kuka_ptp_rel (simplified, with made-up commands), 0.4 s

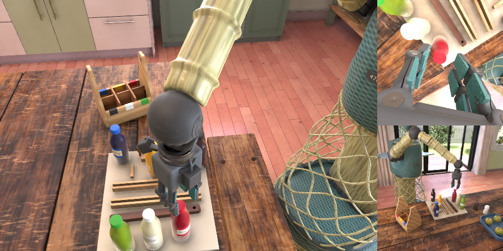R joints 128 -6 31 77 -25 -57 109, 833 101 193, 0 0 -100, -94 -34 0, 43. Torso joints 589. Camera 941 412 741, -27 -65 -71, -92 39 0

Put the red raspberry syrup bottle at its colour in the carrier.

PTP_REL {A1 -1.16, A2 -0.48, A3 -0.70, A4 0.13, A5 -0.05, A6 1.49, A7 0.03}
